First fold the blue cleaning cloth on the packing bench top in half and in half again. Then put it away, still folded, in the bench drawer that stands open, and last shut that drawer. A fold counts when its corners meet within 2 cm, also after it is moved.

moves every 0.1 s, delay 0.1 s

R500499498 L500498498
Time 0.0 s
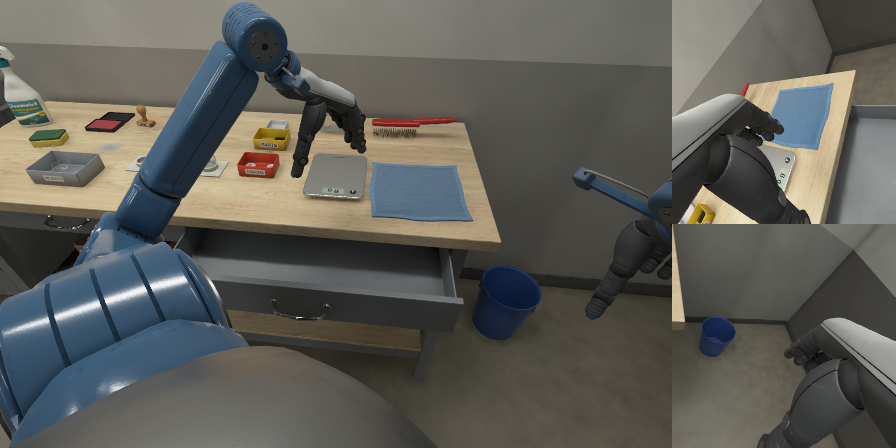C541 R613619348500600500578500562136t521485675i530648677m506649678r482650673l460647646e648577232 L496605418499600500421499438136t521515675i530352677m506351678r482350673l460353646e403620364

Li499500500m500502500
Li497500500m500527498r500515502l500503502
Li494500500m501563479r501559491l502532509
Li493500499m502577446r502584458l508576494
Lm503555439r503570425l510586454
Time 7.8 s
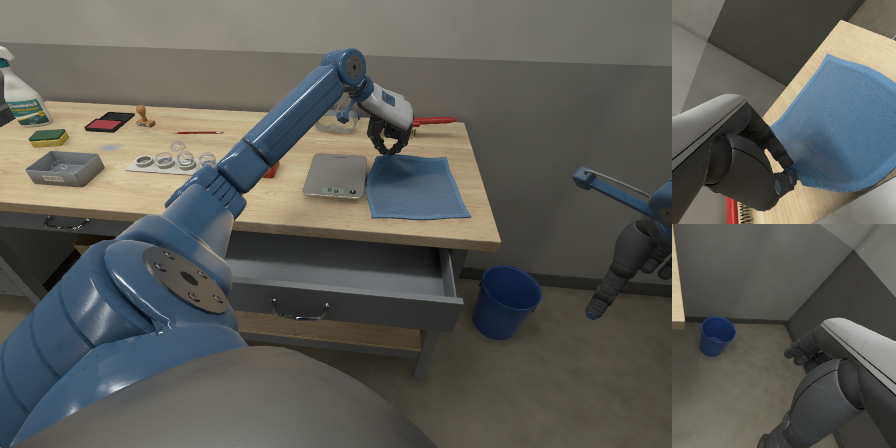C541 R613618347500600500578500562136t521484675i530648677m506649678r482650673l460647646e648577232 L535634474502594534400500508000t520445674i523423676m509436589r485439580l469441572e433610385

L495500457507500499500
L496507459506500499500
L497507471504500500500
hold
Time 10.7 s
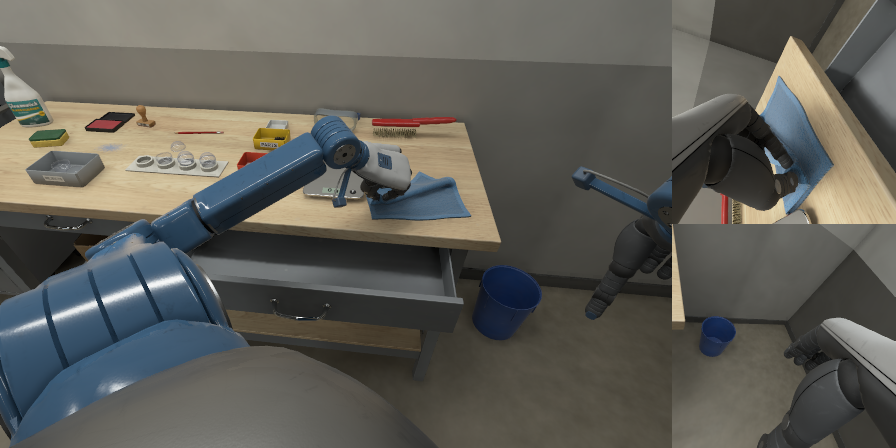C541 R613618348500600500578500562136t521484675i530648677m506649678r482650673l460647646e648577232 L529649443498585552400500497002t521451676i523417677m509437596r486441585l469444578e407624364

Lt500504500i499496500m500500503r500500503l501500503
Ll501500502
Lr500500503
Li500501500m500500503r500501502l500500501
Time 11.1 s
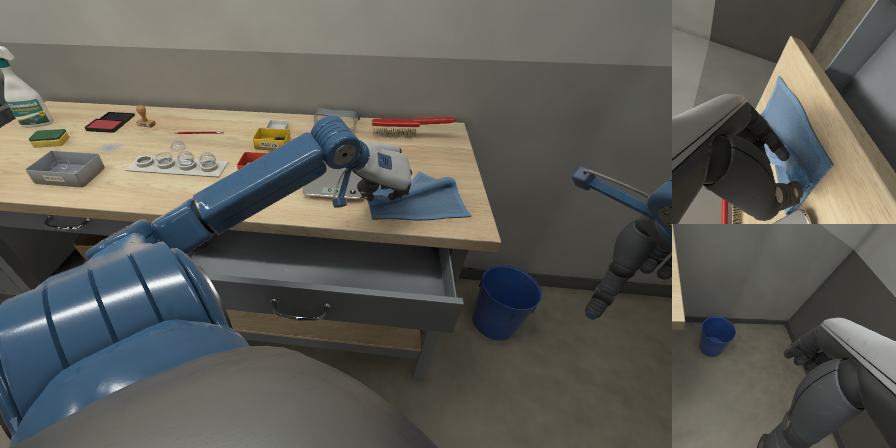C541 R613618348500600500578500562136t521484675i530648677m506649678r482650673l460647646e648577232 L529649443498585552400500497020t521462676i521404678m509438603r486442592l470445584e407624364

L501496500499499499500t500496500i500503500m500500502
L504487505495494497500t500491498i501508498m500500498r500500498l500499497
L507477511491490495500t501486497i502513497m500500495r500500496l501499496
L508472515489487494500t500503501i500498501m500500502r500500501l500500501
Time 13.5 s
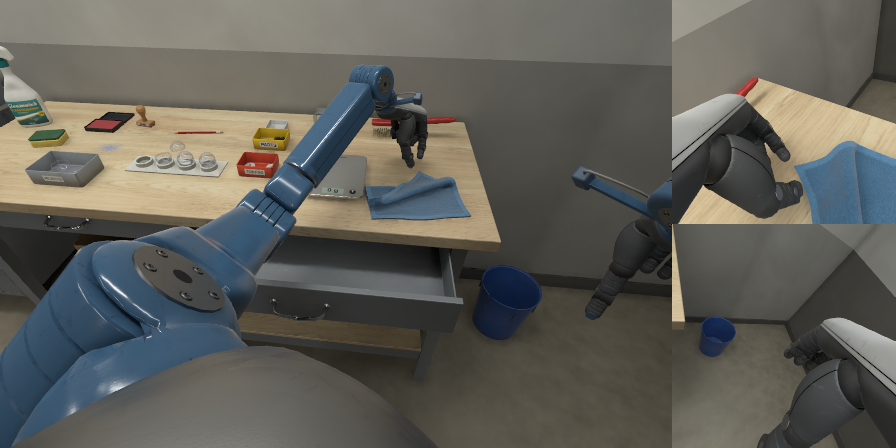C541 R613618347500600500578500562136t521484675i530648677m506649678r482650673l460647646e648577232 L556643479521596484441500419018t521461677i523406678m508438606r486443593l470444584e461622383

L506508495500498500500
L511517491500496500500
L512522491
L507519495501498501500
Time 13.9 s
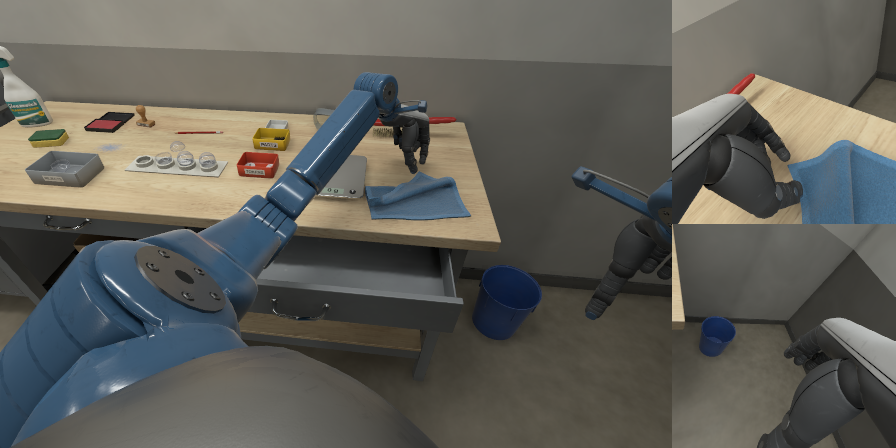C541 R613619347500600500578500562136t521484675i530648677m506649678r482650673l460647646e648577232 L559648478522596485444500417018t521461677i523406678m508438606r486443593l470444584e462624382

L502517497
L500515497t500497500i500501500m499500500
L499508497t500494500i500504500
L498503497t500498500
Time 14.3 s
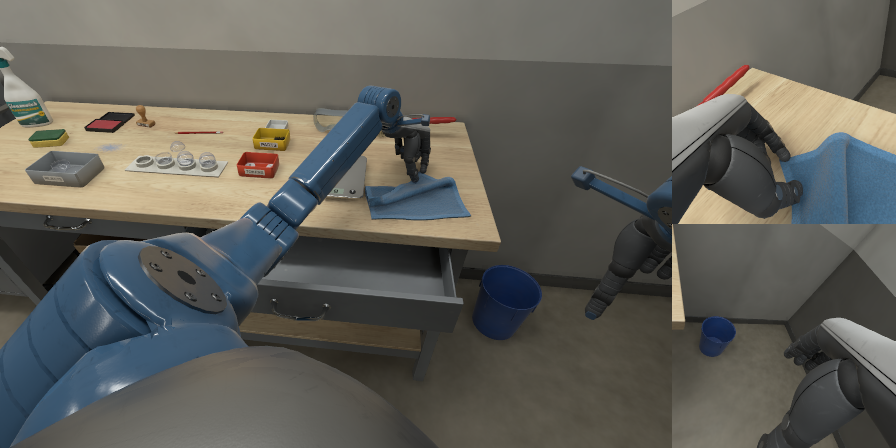C541 R613618348500600500578500562136t521484675i530648677m506649678r482650673l460647646e648577232 L560654477521597486445500417015t522460677i523407678m507438606r486443593l470444584e462627380

L499504497t499500500i500504500
L499504497i499505500m501500500
L499503496i499505500
L498503495i499506500
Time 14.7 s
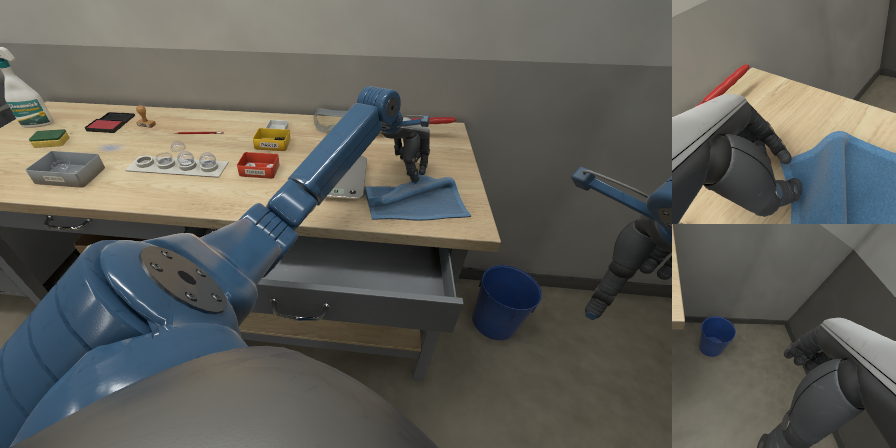C541 R613619348500600500578500562136t521484675i530648677m506649678r482650673l460647646e648577232 L559654477521597486445500417012t522458677i523412678m508438605r486443593l470444584e462628380

L498503495i500506500
L498503495i500506499
L498503495i500507499
L498503495
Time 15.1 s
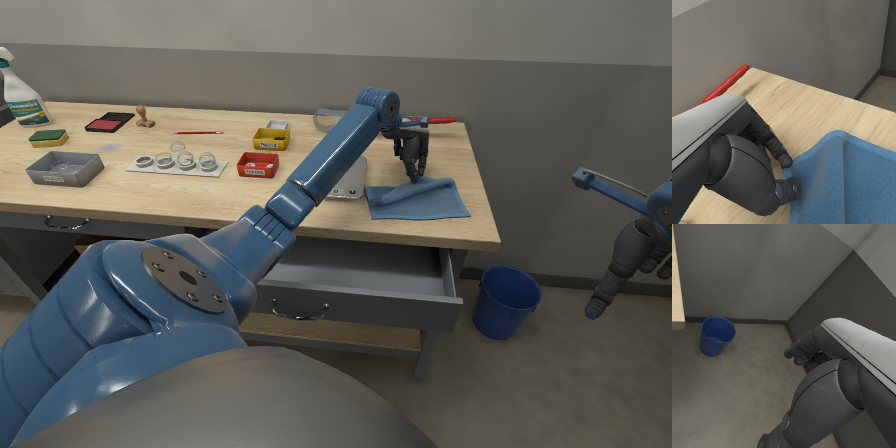C541 R613618348500600500578500562136t521484675i530648677m506649678r482650673l460647646e648577232 L559654476521597486445500417006t522456676i523419678m508438605r486443593l470444584e461628379

L498503495i500504500
L498503495i500504501
L498503495
L498503495i501506499
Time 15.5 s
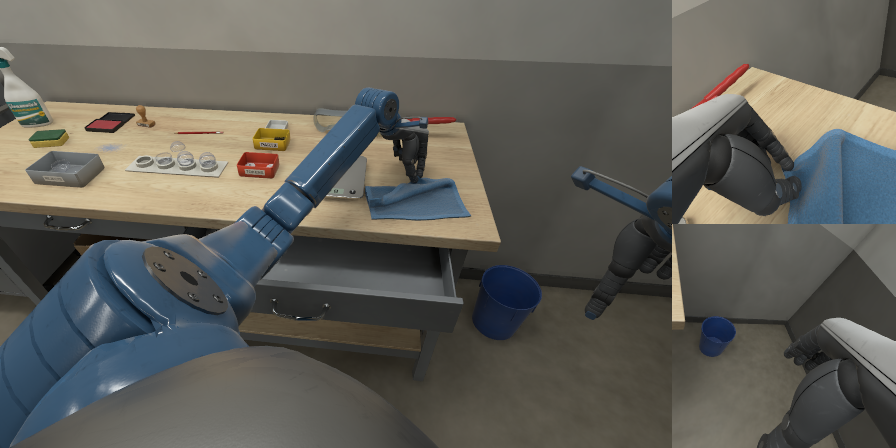C541 R613618348500600500578500562136t521484675i530648677m506649678r482650673l460647646e648577232 L558654475522597486445500417004t522456676i523423679m508438605r486443593l470444584e459629379

L498503496t500499500
Lt501487497i503515495m501500498r500500498l501500498
Lt502475492i505525489m501501495r500500496l501500496
Lt502467488i506532484r500500496
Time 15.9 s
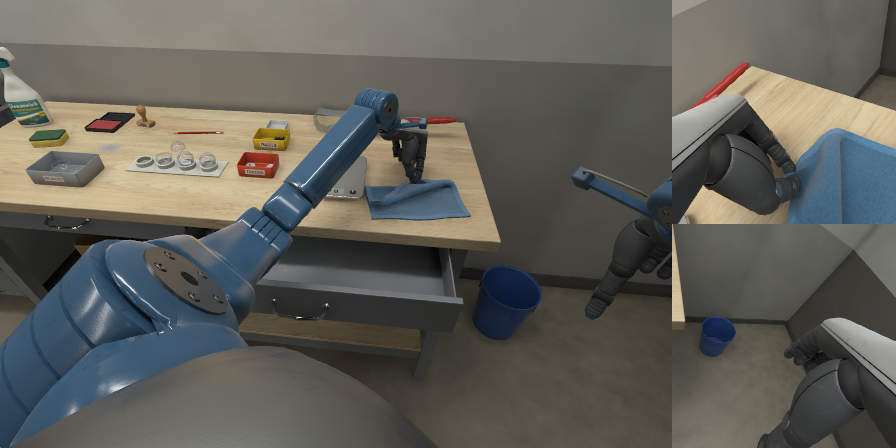C541 R613618348500600500578500562136t521484675i530648677m506649678r482650673l460647646e648577232 L558654474521597486445500417000t523453676i524430678m509438604r486443592l470444583e459629378

Lt502467488i506532484m500500495r500500496l501499496
L501500497502501501500m500500495r500500496l501499496
L505494492507504504500t502467488i506532484r500499496
L508487488513507506500i506534483m500500496r500499496l500499497
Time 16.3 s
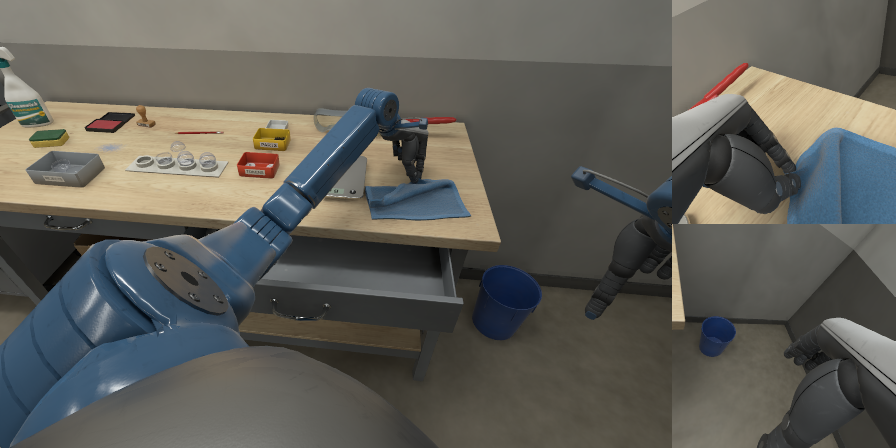C541 R613618348500600500578500562136t521484675i530648677m506649678r482650673l460647646e648577232 L558654474520597487444500417000t523452676i524430678m509439597r486443587l470443578e459629378

L510481485516509508500t502467488m500500496r499499496l500499497
L509479485516509508500t502467487m500500496r499499496l500499497
L509480485515509509500t502465487m500500496l500499497
L509482486514509508500m500499497r500498498l500499498
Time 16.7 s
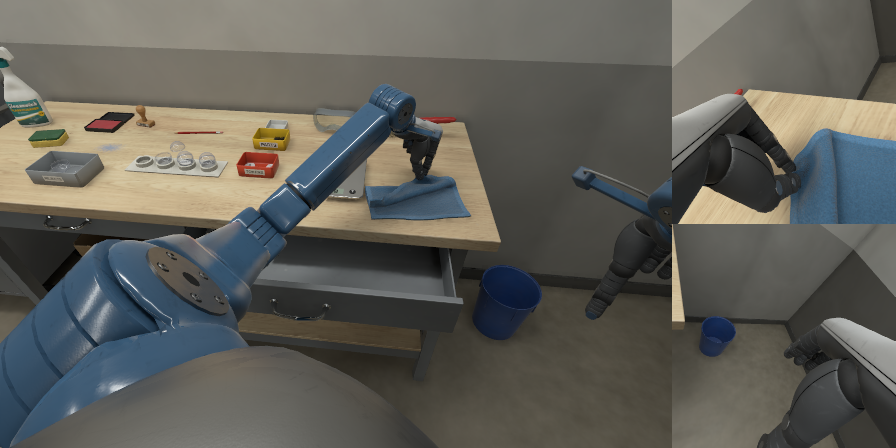C541 R613618347500600500578500562136t521484675i530648677m506649678r482650673l460647646e648577232 L561648470509599507434511426000t523451676i524430678m509439593r486442582l470442574e456629378

L509482486514509508500r500498498
L509482486515509508500m500498498
L508483486515509509500r499498499
L508485486515509509500
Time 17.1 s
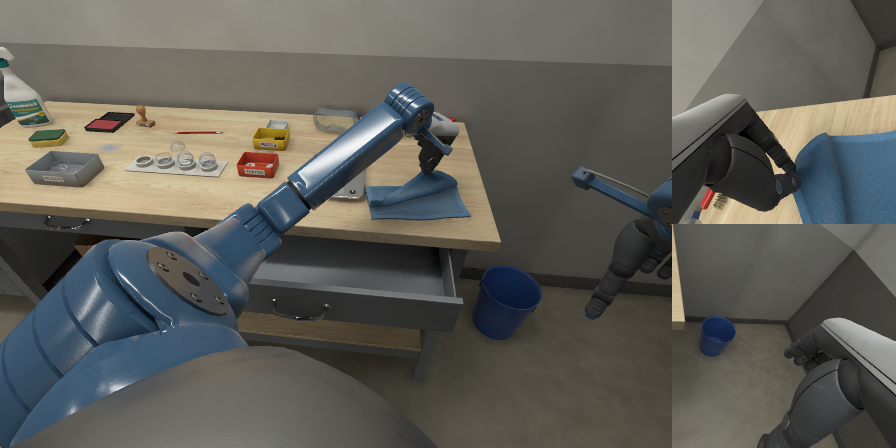C541 R613618348500600500578500562136t521484675i530648677m506649678r482650673l460647646e648577232 L564641466499596527424517438000t523451676i524429678m509437589r486440580l469441573e453627379

L507488485514509508500
L507492485514509508500r500499499
L506495485515509508500
L506497485515510508500
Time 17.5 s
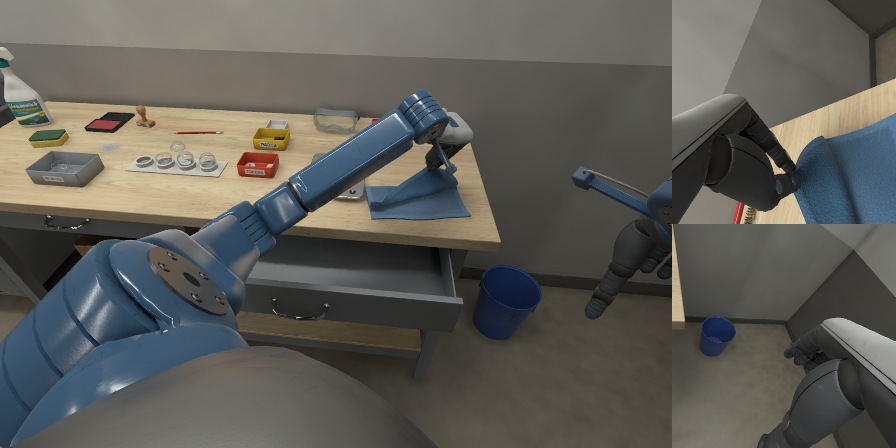C541 R613618348500600500578500562136t521484675i530648677m506649678r482650673l460647646e648577232 L567636461492588547414518452000t523450676i524429678m509436589r486439580l469441573e451626380

L505499484515509508500
L505500485515509508500
L504504484515509509500
L504505484515509509500
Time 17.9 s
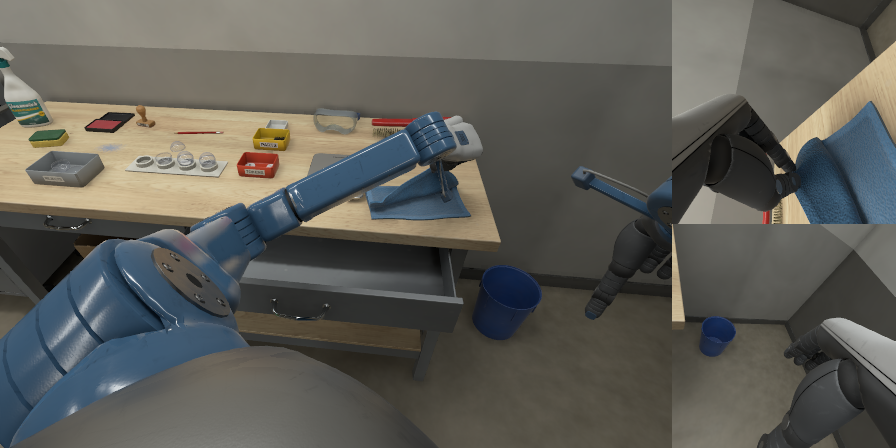C541 R613618348500600500578500562136t521484675i530648677m506649678r482650673l460647646e648577232 L569636456490572569406516469000t523450676i524429678m509436589r486439580l469441573e445626379

L504505484514509508500
L504505485514509508500
L503505485515509509500
L504507484515509509500
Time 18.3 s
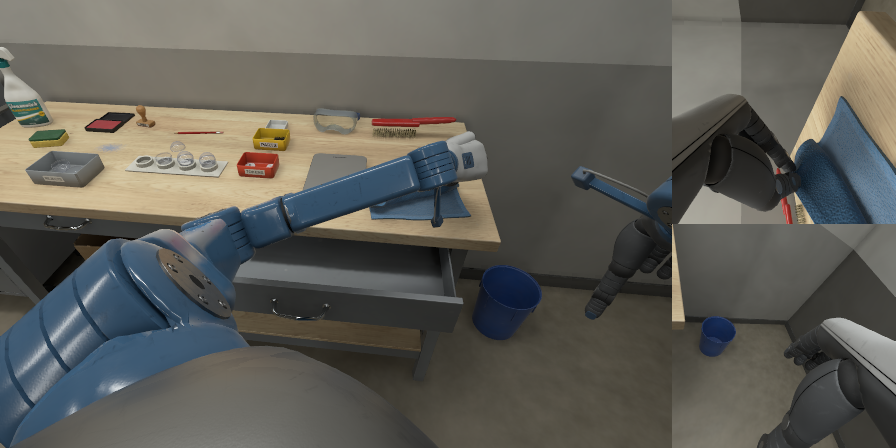C541 R613618348500600500578500562136t521484675i530648677m506649678r482650673l460647646e648577232 L571638452491557581402510482000t523450676i524429678m509436589r486439580l469441573e442626378

L505510482515509508500
L506512481513508507500
L508515480509505505500
L508515482t502467487i506533483
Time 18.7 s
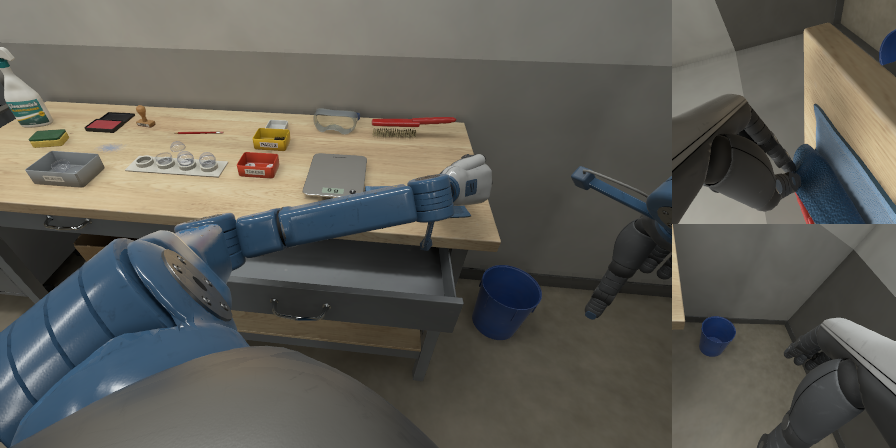C541 R613618348500600500578500562136t521484675i530648677m506649678r482650673l460647646e648577232 L574641445496539592400501495000t523450676i524429678m509436589r486439579l469441573e438627376

L506511484501501501500t501480493i503516493m500501505r500502503l501501502
L502504486t499499498i498489500m500501508r500501507l501503508
L500501487t498511500i497478501m500503512r500503508l502504508
L499500488t497514501i495474500m500502511l501502508
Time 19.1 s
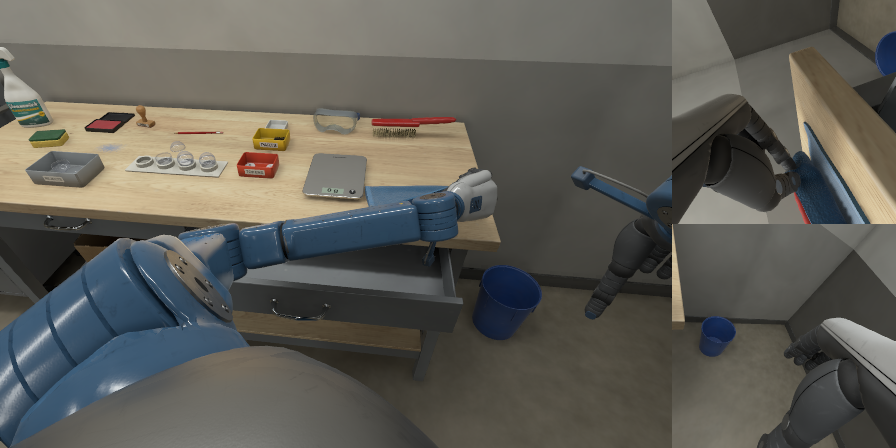C541 R613619348500600500578500562136t521484675i530648677m506649678r482650673l460647646e647577232 L575646439497537593400500497001t522451675i523419678m509438597r486441586l470444579e439632373

L500499492i497483500m499500508r500500503l500501505
L500499496t500504501i499496499m500500503r500500503l500500503
Lm500499501r500500503l500500502
Lr500500503
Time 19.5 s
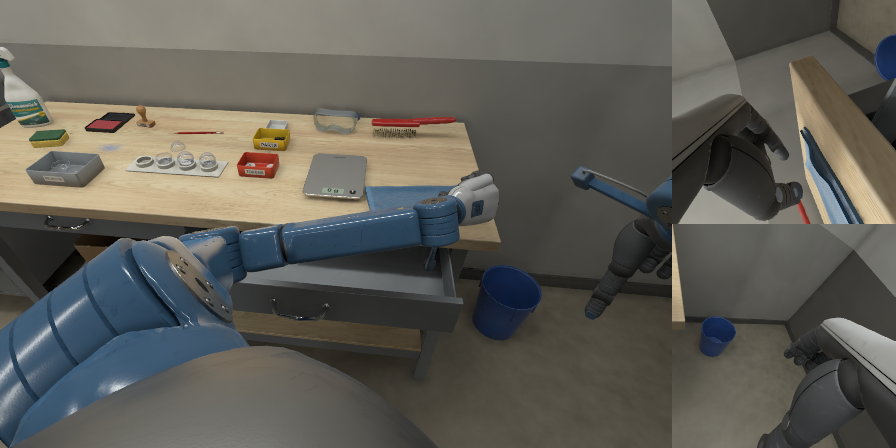C541 R613618348500600500578500562136t521484675i530648677m506649678r482650673l460647646e648577232 L576646437497538593400500497020t521462677i521404678m509439605r486442590l469445584e439632373

Lr500500503
L495492500497500500500i500501500r500501502
L486479501490500499500
L477469502484500499500
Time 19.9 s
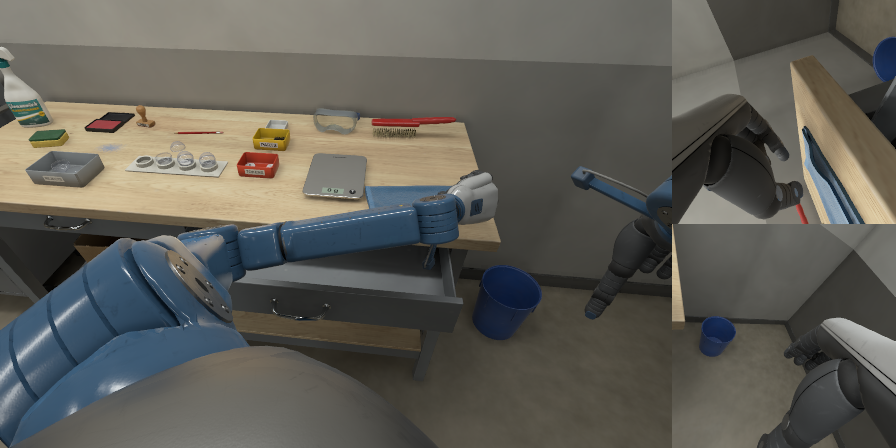C541 R613619348500600500578500562136t521484675i530648677m506649678r482650673l460647646e647577232 L574645437497540591400500496019t521462677i521405678m509438605r486442593l469445585e438632373

L472469502481500499500
L469478504481500499500
L467487507481500500500
L465494508481500500500
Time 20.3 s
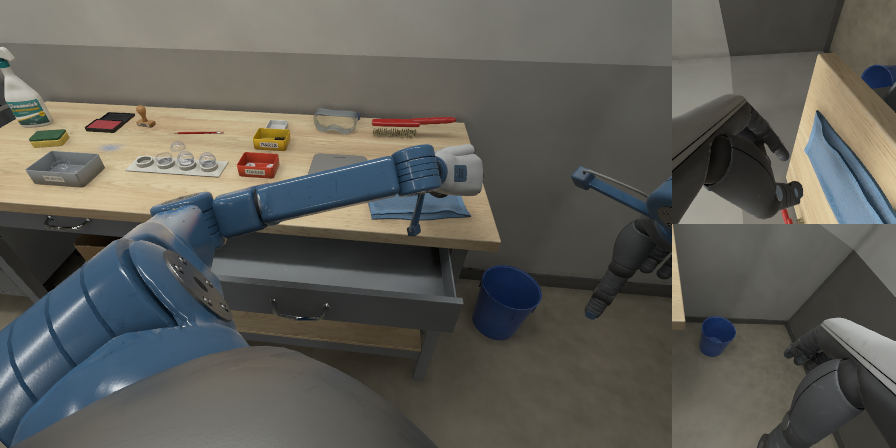C541 R613618348500600500578500562136t521484675i530648677m506649678r482650673l460647646e648577232 L563636438498562579400501497019t521462677i521405678m509438605r486443593l469445585e429618380

L464497509480499499500
L464499509480499499500
L463500509480500500500
L464500509481500499500
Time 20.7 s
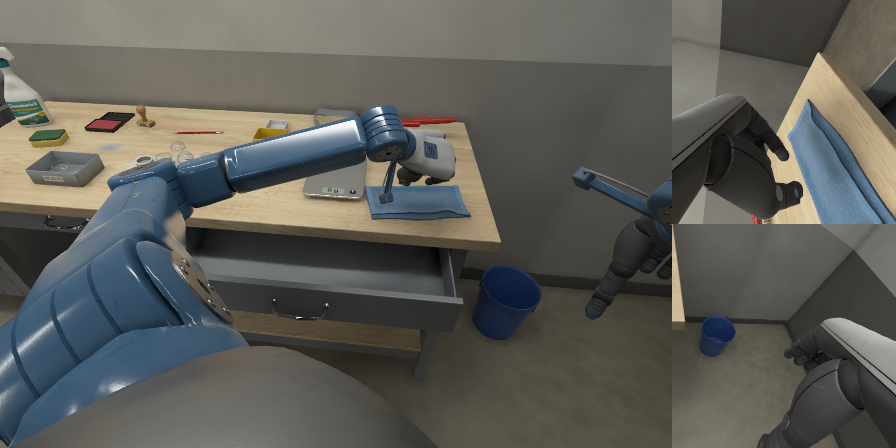C541 R613618348500600500578500562136t521484675i530648677m506649678r482650673l460647646e648577232 L549637441498580560400500497019t521462677i521405678m509438605r486443593l469445585e416603382

L463501510481500499500
L463501510481499499500
L463501511480499500500
L470501508484500500500
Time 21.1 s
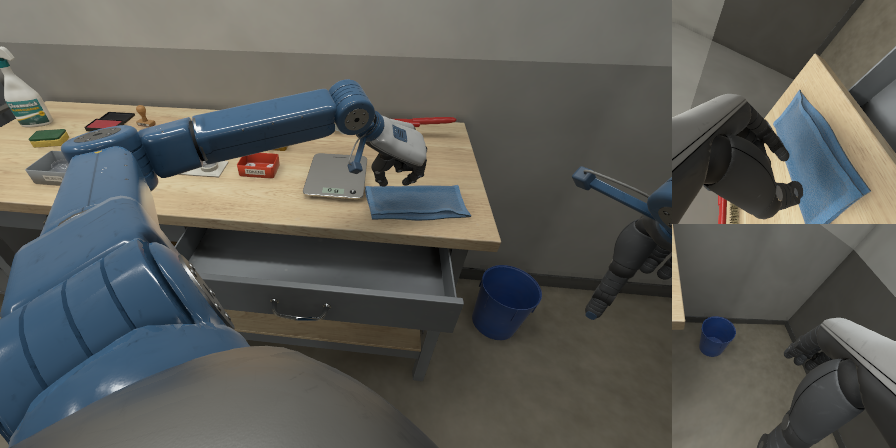C541 R613618348500600500578500562136t521484675i530648677m506649678r482650673l460647646e648578232 L535639444499593537400500497019t521462677i521405678m509438605r486443593l469445585e405586382

L483500504491500500500
hold
hold
hold
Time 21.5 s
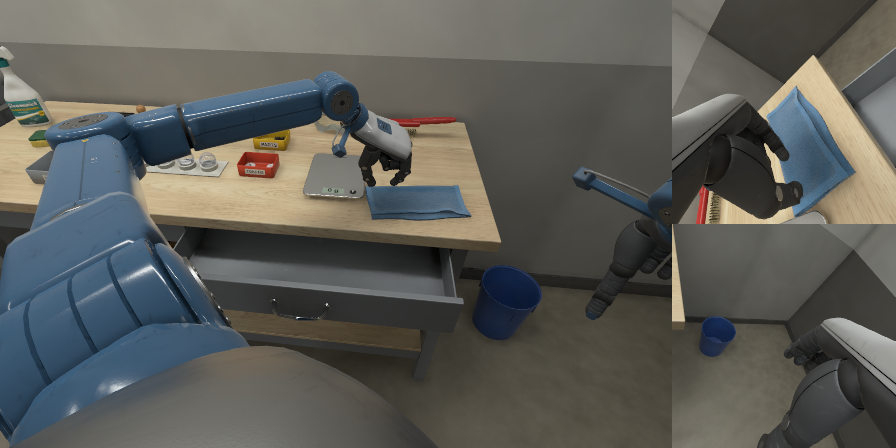C541 R613619348500600500578500562136t521484675i530648677m506649678r482650673l460647646e648577232 L529639445499597526400500497019t521462677i521405678m509438605r486443593l469445585e402580381

hold
hold
L497499499
hold
L498498498
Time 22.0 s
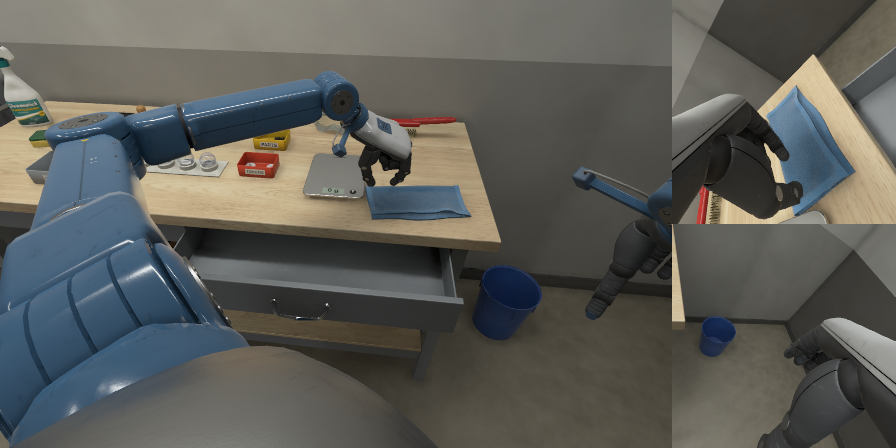C541 R613618348500600500578500562136t521484675i530648677m506649678r482650673l460647646e648577232 L529640445499597526400500496019t521462677i521405678m509438605r486443593l469445585e402580381

hold
hold
L498505499
L498513499
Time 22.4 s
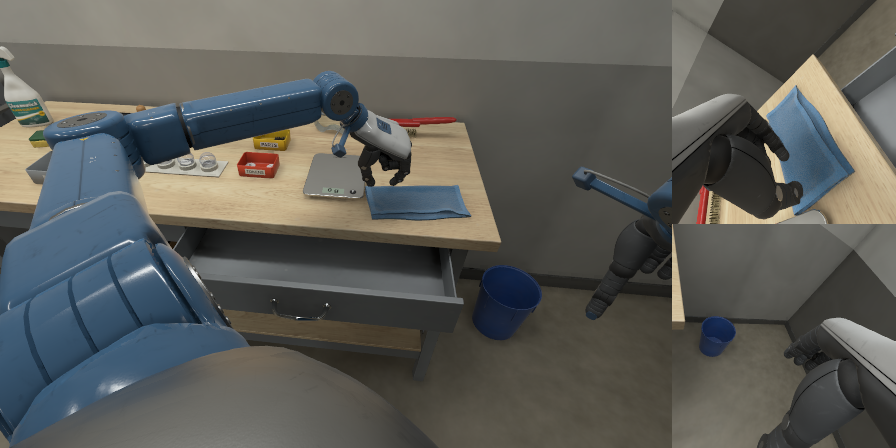C541 R613618348500600500578500562136t521484675i530648677m506649678r482650673l460647646e648577232 L529639445499597526400500496019t521462677i521405678m509438605r486443593l469445585e402579381

L499518498
L499518497
L499517497
L499517498
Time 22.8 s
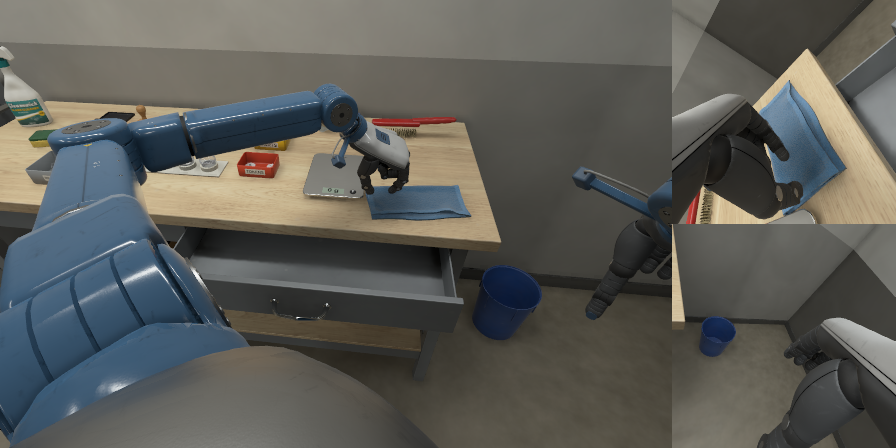C541 R613619348500600500578500562136t521484675i530648677m506649678r482650673l460647646e648577232 L529647445499597526400500496019t521462677i521405678m509438605r486443593l469445585e402582381

L500516498
L500515498t500498500
L500509498t500494500i500504500
L501503499
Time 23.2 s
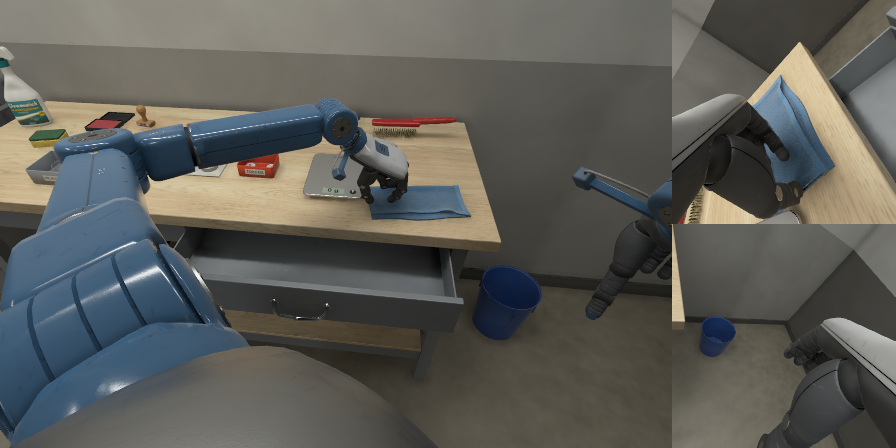C541 R613618348500600500578500562136t521484675i530648677m506649678r482650673l460647646e648577232 L529654445499597526400500496018t521461677i521405678m509438605r486443593l469445585e403586380

L501501499t500495500
L501501499t500495500i500505500
L501501499t500495500
L502501498t501495500i501504500
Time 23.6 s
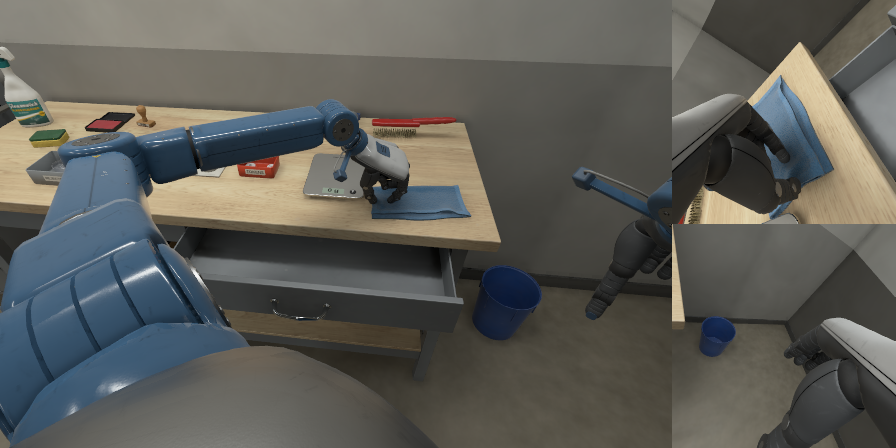C541 R613619348500600500578500562136t521484675i530648677m506649678r482650673l460647646e648578232 L530654445499597526400500496010t521455677i521409678m509438605r486443593l469445585e403588380

L502501498t501495500i501505500
L501501498t501495500i501505500
L501501498t500494499i500505500
L501501498t500494500i500505500
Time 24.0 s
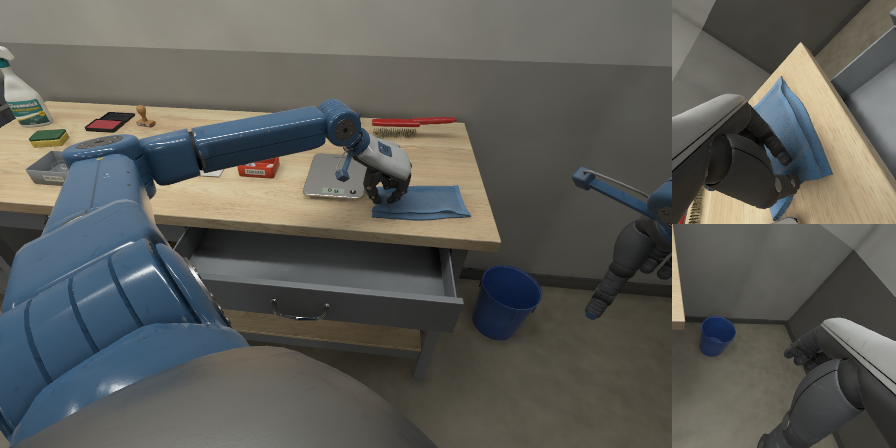C541 R613619348500600500578500562136t521484675i530648677m506649678r482650673l460647646e648578232 L531654445499596526400500496002t521450677i522414678m509438605r486443593l469445585e404589380

L502501498t500494500i500506500
Lt501494500i501506500
L502501498t501492499i501507500
Lt501496499i501508499
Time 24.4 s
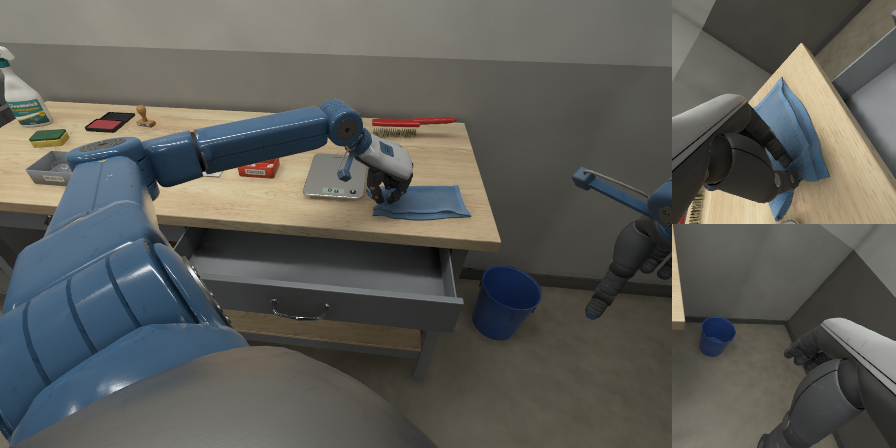C541 R613618348500600500578500562136t521484675i530648677m506649678r482650673l460647646e648578232 L532654445499596526400500496000t521446678i522418679m509438605r486443593l469445585e405590381

L501502498t501497499i501509499
Lt502489497i502511497
Lt503475491i504522491m500500497r500500497l501499497
Lt504462485i506534484m500501495r500500496l501499496
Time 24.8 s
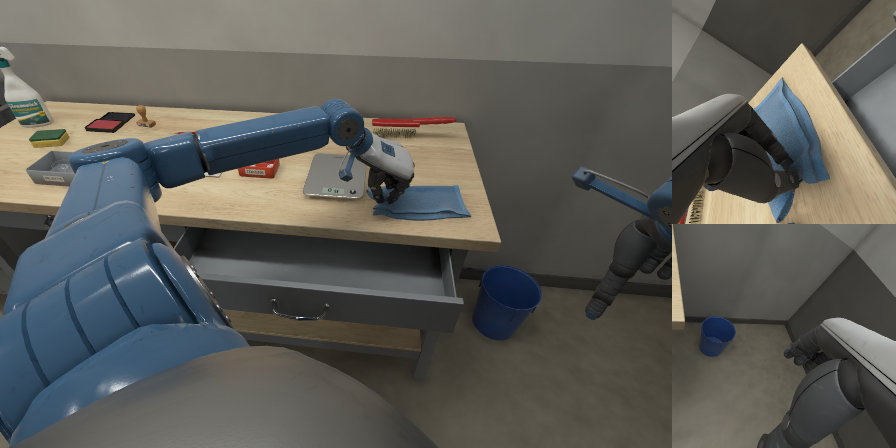C541 R613618348500600500578500562136t521484675i530648677m506649678r482650673l460647646e648578232 L533653445499596526400500496000t521447678i523422679m509438605r486443593l469445585e406591381

Lt505459483i507538482m500500495r500500496
L500498498i507538482m500500495r500500496l501499496
L507483498m500500496r500500496
L516466498m500500496r500499496l501499497
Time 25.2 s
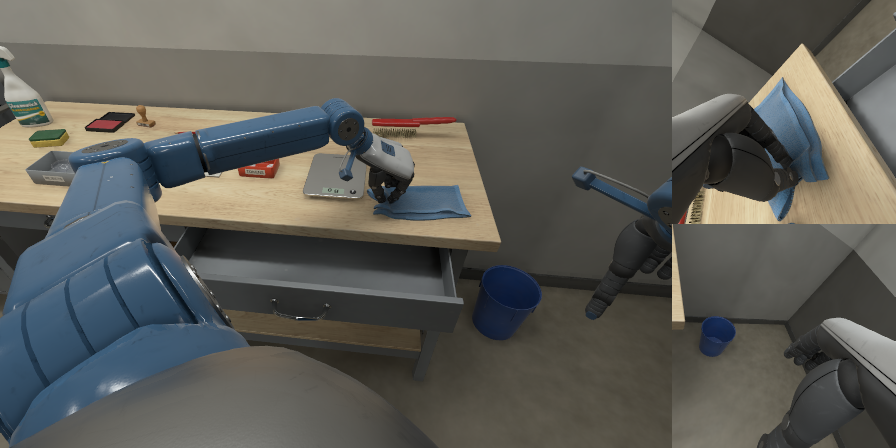C541 R613618348500600500578500562136t521484675i530648677m506649678r482650673l460647646e648578232 L534652445499597526400500496000t521444677i523421679m509438598r486443587l470443579e407591381

L521455497m500500496r500499496l500499497
L524456497m500500496r500499496l500499497
L530464498m500500496r499499496l500499497
L537477499m500499496r499499497l500499497
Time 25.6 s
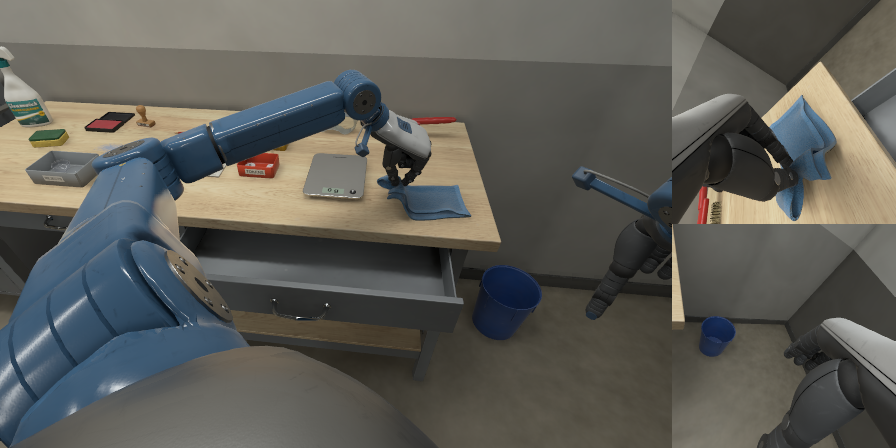C541 R613618348500600500578500562136t521484675i530648677m506649678r482650673l460647646e648577232 L544635445499597526400500496000t521444677i523421679m509438593r486442582l470442575e417595385

L540492499r499499497
L538505500m500498498r500498498l500499498
L529516499
L520522499m500499499r500498499
